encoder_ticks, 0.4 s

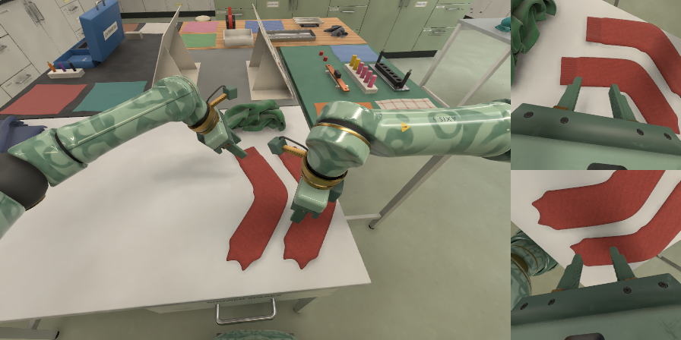R joints 96 36 -93 127 -129 100 -7, 382 -94 945, 7 9 -99, 93 -37 3, 47. L joints 77 30 -70 92 99 -77 5, 568 45 942, 22 -51 -83, -95 -32 -6, 47. Torso joints 299. Base. Head 0 50. Camera 159 0 1330, 64 0 -77, 0 -100 0
3141,2457,995,3494,580,3184,1963,47,2920,2394,1253,3092,3173,1174,2105,47,299,0,0,2048,2049,2616

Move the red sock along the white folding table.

3124,2443,972,3489,571,3222,2036,47,2918,2267,1236,2967,3089,1220,2184,47,299,0,0,2048,2049,2616
